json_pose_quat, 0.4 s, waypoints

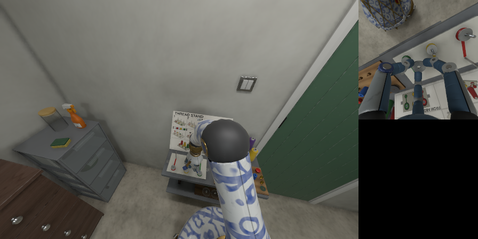R 404 205 86, -1 -1 -100, 79 62 -2, 22, tips 0 -18 146, 18 10 146, -17 9 145. Base. Camera 21 177 784, 73 23 -65, 30 -95 0
{"arm": {"position": [0.404, 0.205, 0.086], "rotation": [0.001, -0.437, -0.899, 0.009], "gripper": 0.022, "thumb": [0.000, -0.018, 0.146], "index": [0.018, 0.010, 0.146], "middle": [-0.017, 0.009, 0.145]}, "base": [0.000, 0.000, 0.000]}

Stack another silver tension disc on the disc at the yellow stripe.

{"arm": {"position": [0.402, 0.247, 0.069], "rotation": [0.003, -0.426, -0.905, 0.005], "gripper": 0.008, "thumb": [0.000, -0.003, 0.138], "index": [-0.004, -0.003, 0.134], "middle": [0.002, 0.000, 0.135]}}
